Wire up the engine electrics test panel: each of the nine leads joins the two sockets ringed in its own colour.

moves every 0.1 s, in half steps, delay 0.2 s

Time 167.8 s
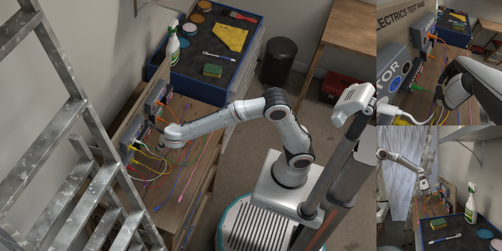C551 R495899544459591506551517584000t524555655i526583657m509561606r486557594l469555585e600791515

R603434541501546496500t500503500i500495500
R591444543500548494500t500503500i501495500
R576460541500550494500t500499500i500499500
R556478539501550496500t501506496i501492496m500500498r500500498l501501498
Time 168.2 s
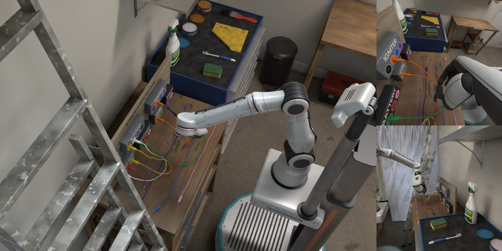C551 R517885553465592518576516563000t524558655i526577657m509561606r486557594l469555585e614786517

R535498539501550496500t503517491i504483490m500500496r500500496l501501496
R516516539500550494500t505526484i506475483m500499495r500500496
R503534537500550494500t504522487i505480486m500500495r500500496l501501496
R495548537501550496500t503516491i504485490m500500495r500500496l501501496
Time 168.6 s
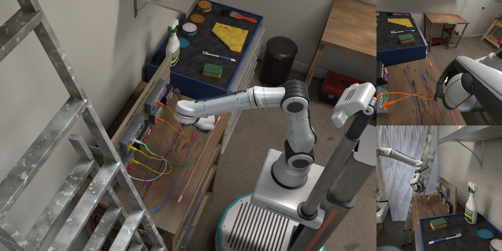C551 R526884562476593529594514532000t524560653i527575656m509561602r486557590l470556582e609787520

R493570531499542498500t502511494i503489493m500500495r500501496
R494602523500528500500t501506496i502494496m500500496r500501496l501501497
R500618513500516500500t501503497i501496497m500500498r500500498
R504610505t500494499i498504499m500500503r500500503l501499502
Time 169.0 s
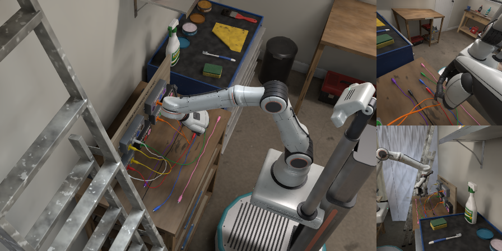C551 R525900569488593534599512502000t525560653i530575656m510561596r486558586l470557577e592795525

R503584501499500503500t500484502i498514501m499500509r500498505l501498506
R502558499t499483502i498517502m499501509r499500508l500499505
R504532499m499501506r499501505l500500504
R504512499i498504500r500500503l500500503
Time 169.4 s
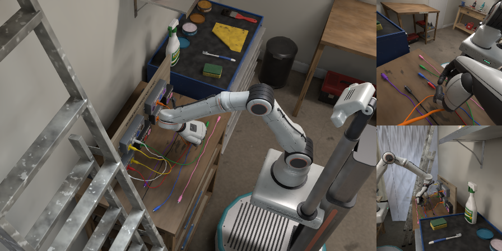C551 R525919570490593535599512498006t525547654i527587656m509561603r486556590l470556582e584802527

Rt500499501m500500501r500500502
Rt501501501r500500501
Rt501502500i500499500
hold
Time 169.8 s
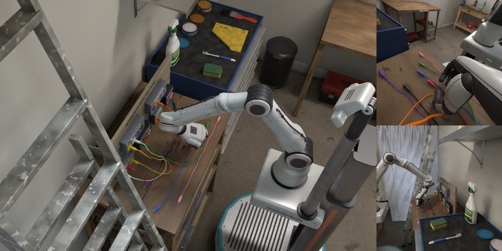C551 R525921569489593535599512499013t524542655i525591657m509562605r486557594l470556584e584802528

R503500503i500498500
R509508514
R515516527t500501500
R521526533
R520532531
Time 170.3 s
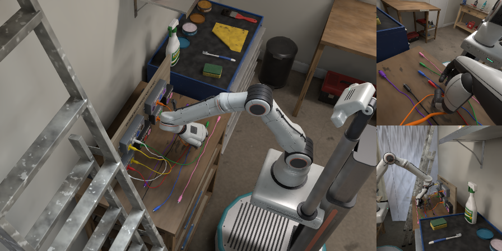C551 R526922571489593534599512499011t524543654i525590657m509562605r486557594l470556584e583802529

R514530519
R504524507
R495512504
R489504505
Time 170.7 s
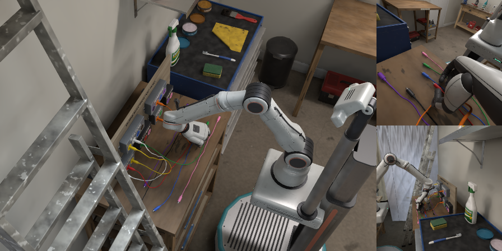C551 R529929577489593534599512499011t525544654i525590657m509562605r486557594l470556584e582804531

R483498507
R485498507
R491500505
R500502500
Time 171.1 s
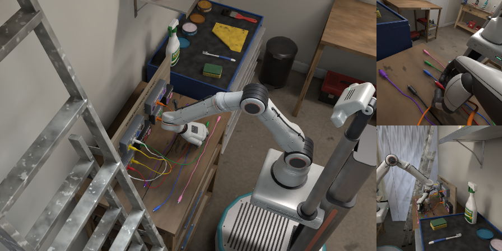C551 R526930578489593534599512499011t524544654i525590657m509562605r486557594l470556584e579806532

R504506499
R504510499
R504510499i500499500
R502510499
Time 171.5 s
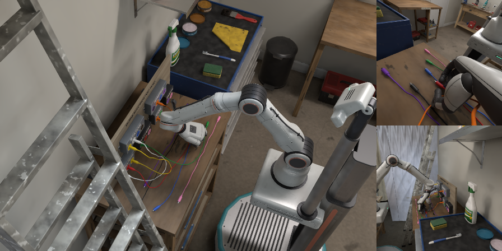C551 R525931578489593535599512499010t524544654i525589656m509562605r486557594l470556584e579807532

Rt500502500i500499501
Rt500504500i500498502
Rt500504500
Rt500504500i500498502
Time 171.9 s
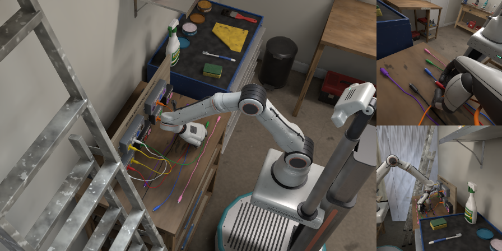C551 R526932578490593534599512499008t525546655i526587654m509562605r486557594l470556584e579807532

Rt500503500i500498502
Rt500503500i500498502
Rt500503500i500498502
Rt500503500i499498502
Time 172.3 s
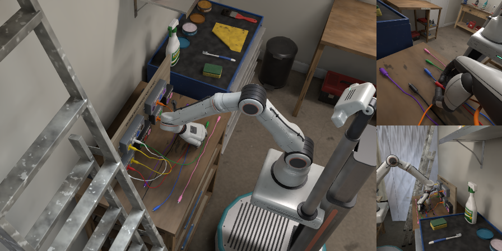C551 R526932578490593534599512499003t525549655i526585655m509562605r486557594l470556584e579807532

Rt500503500i499497502
Rt500504500
Rt500498500i500497502
Rt500502498i500499500r500500499
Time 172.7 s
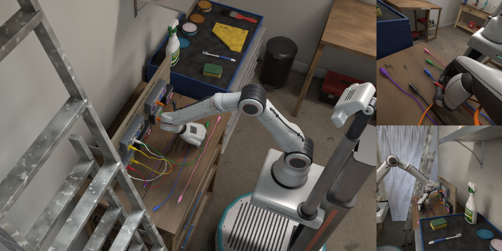C551 R526932578490593534599512499000t525552655i526583655m509562605r486557594l470556584e579807532

Rt501507496i501494498m500500496r500500496l500500497
Rt501513494i501491496l501500496
Rm500500495r500500496
Rm500500495r500500496l501501496
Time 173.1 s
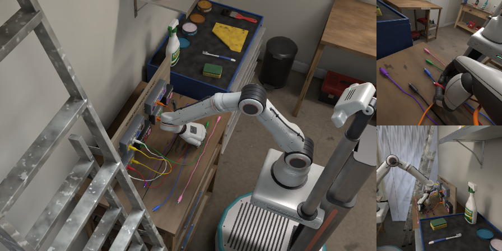C551 R526932578489593534599512499000t525554653i526581655m509562603r486557592l470556583e579807532

Rr500500496
Rm500500496r500501496l501501497
Rm500500496r500501496l500501497
hold
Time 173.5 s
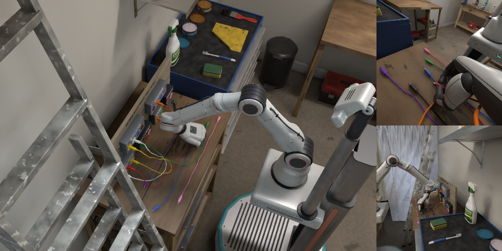C551 R526932578489593534599512499000t524555653i526581655m509562598r486557587l470557578e579807532

Rm500500496r500501496l500501497
Rm500500496l500501497
Rt502514494i503487494m500501496r499501497
Rt502515493i503486493r499502498l500501498
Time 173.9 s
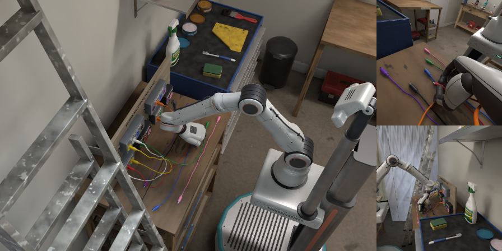C551 R526932578489593534599512499000t524555653i526581655m509562593r486558583l470558575e579807532

R500504500m500502498
Ri502485493r500502499
R502498499
R501494497
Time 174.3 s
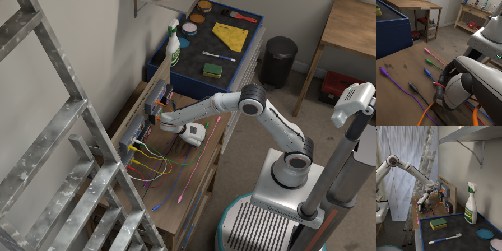C551 R526932578489593534599512499000t525556653i527581655m509564589r486560580l469559572e579807532

R501486496t502516492i502485492r499501499
R502478493t502512494i501488494
R502472493t501508496i500492496m500500499r499502498l500501499
R502474493t501507497i500493497r500501499
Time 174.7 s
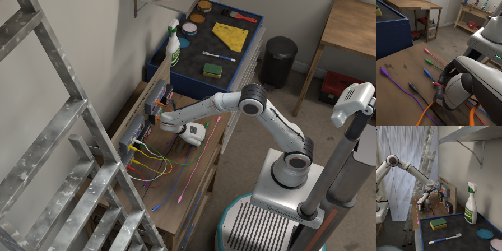C551 R525930577489593534599512499000t524556654i527581656m509564589r486560580l469559572e580805531

R501478496
R501486497m500500501
hold
R502498499
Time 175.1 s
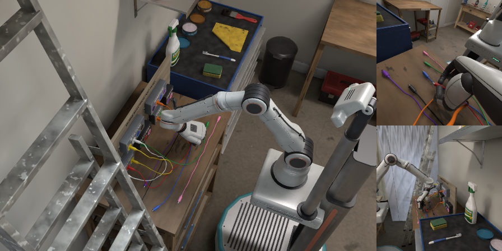C551 R525925576489593534599512499000t524555654i526581656m509564588r486561579l468560571e582804530

hold
hold
hold
R511494495500492500500
R521490487501482502500t501506497i501494497l501499501
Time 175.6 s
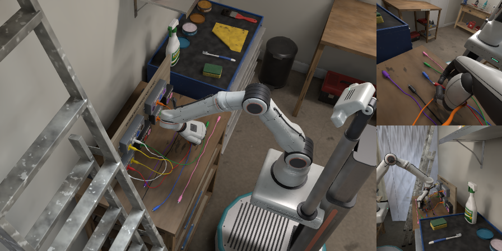C551 R525925576489593534599512499000t524555654i526581656m509564589r486561579l468560571e582804530

R530484480501474502500t501505498
R535482477503468501500t501507497
R533482473501466502500i501492496
R530482470501466502500t502509496
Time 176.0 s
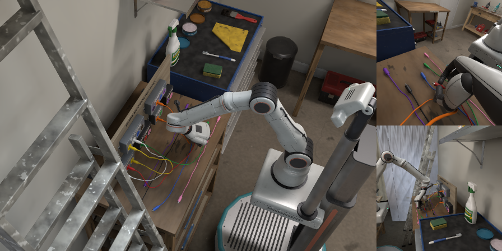C551 R530922572482593533598513517000t524555654i526581656m509564589r486561579l469559572e590797526

R523480466501464502500t502510495i502490495
R514480458499462503500t502511495
R502478447497460503500i502489494
R491476438495458504500
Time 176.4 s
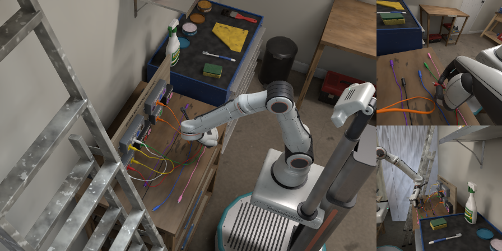C551 R534918564471592526589515544000t524555654i526581656m509564589r486561579l469559572e604789521

R486476433495456504500
R481478433495456504500
R474480437493456504500
R464480444490456503500
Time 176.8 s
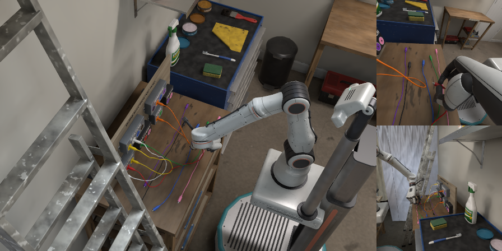C551 R531914549462592513570519569000t524555654i526581656m509564589r486561579l469559572e615785517

R437486467487458504500
R408492493485464505500
R389502522486474502500
R385508542487482504500
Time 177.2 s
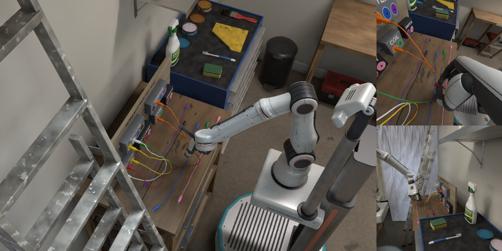C551 R517911540459591493545527585000t524555654i526581656m509564589r486561579l469559572e616785517

R393510548489488505500
R411506544495494504500
R435502533
R457502522499500503500
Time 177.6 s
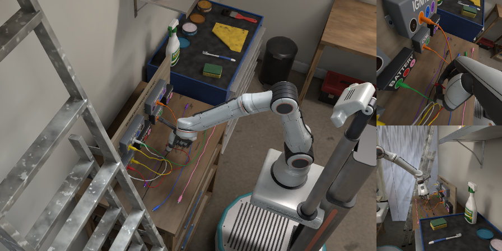C551 R494913547460590482536533587000t524555654i526581656m509564589r486561579l469559572e600791521

R477500513
R490500509t502509496i502491496
R499498504501502502500t501508496i501492496
R501498504t501504498i501495498m500500499
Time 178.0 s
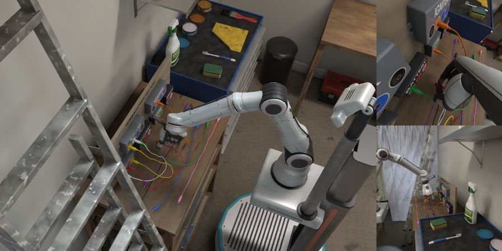C551 R488913550459589481535534587000t524555654i526581656m509564589r486561579l469559572e595793522

R501498502
hold
Rt501505498
hold
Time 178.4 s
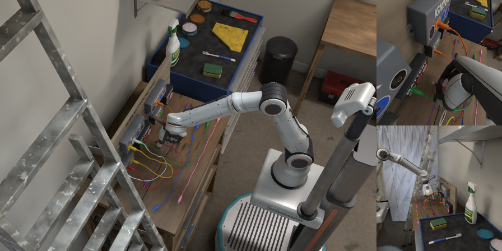C551 R487913551459589482536534587000t524555654i526581656m509564588r486561579l469559572e595794522

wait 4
R483496507
R464494513500502500500
R459494515
R466496513m500500501
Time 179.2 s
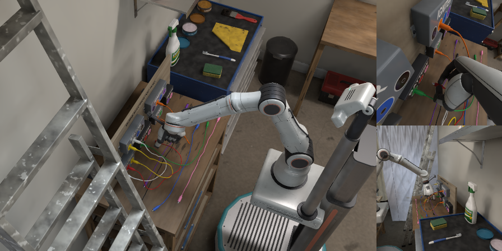C551 R483913552459589482536534587000t524555654i526581656m509564588r486561579l469559572e592795523

R476498512t501507497i501494497
R484498509t501508496i501492496
R488498508t501505498i501495498
R491498505
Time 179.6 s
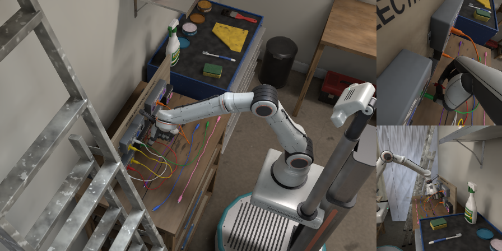C551 R477912554459589482537534587000t524555654i526581656m509564589r486561579l469559572e587799524

R495498504
hold
Rt502507497i501493497
Rt502508496i501492496
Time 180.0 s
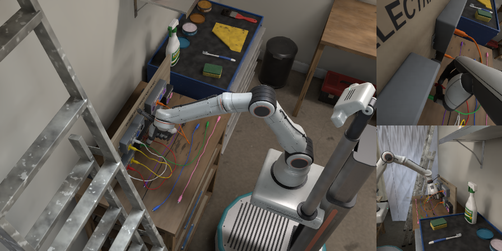C551 R476912555459589482537534587000t524555654i526581657m509564589r486561579l469559572e586799524

Rt503511495i502489494m500500501r500500501
R500494500t504520490i504481489m500499502r500499502l501499502
Rt506528483i506474482
R498494501m501500500r499500500l501500500
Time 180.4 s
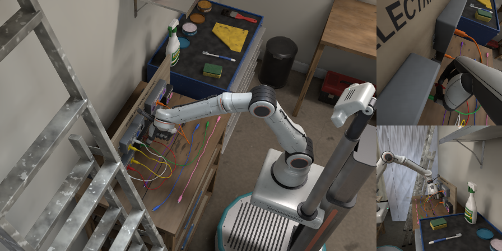C551 R476912555459589482537534587000t524555654i526581657m509564590r486561580l469559573e586799524

Rt505528482i506472481m500501499r500501499l500501499
R499498503
R499502504r500501499
R497504505
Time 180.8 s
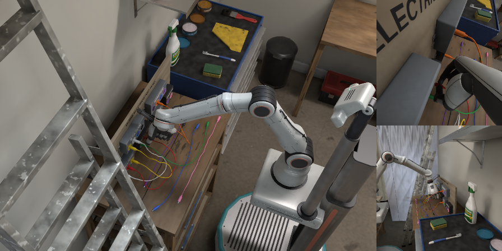C551 R476912555459589482537534587000t524556654i526581657m509564590r486561580l469559573e586799524

hold
R497498505
R497494503497502499500
R495492504497504497500
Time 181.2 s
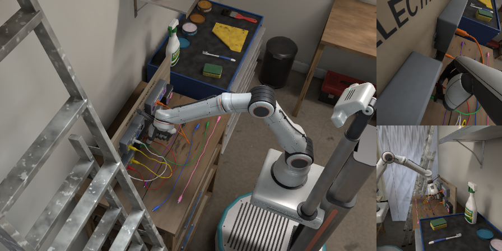C551 R475913555459589482537534586000t523556654i526581657m509564590r486561580l468560572e586800524

R491492505499502496500
R486494509499500498500
R482494510
R484494509
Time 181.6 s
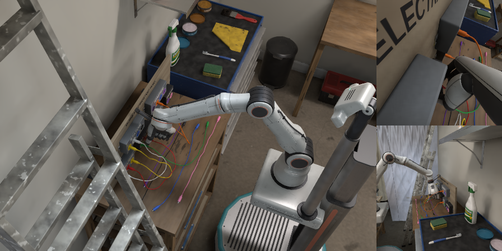C551 R475913555461590482539534585000t523556654i526581657m509564590r486561580l468560572e584801524

hold
hold
R495494506t503515492i503485492
R501494502t500501500i500499500
R503494501t500499500i500501500
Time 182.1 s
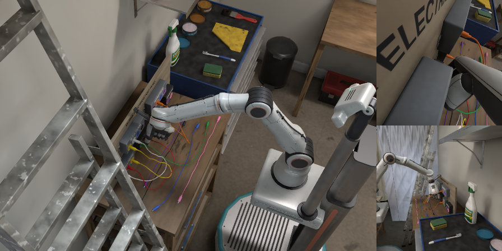C551 R474913555461590482539534585000t523556654i526581657m509564590r486561580l468560572e583802525

R506494500t500498500i499502500
R513490500t500498499i500502499
R518484498t500497500i500503500
R532478496t501493500i500505500m500498506r500497504l501497503
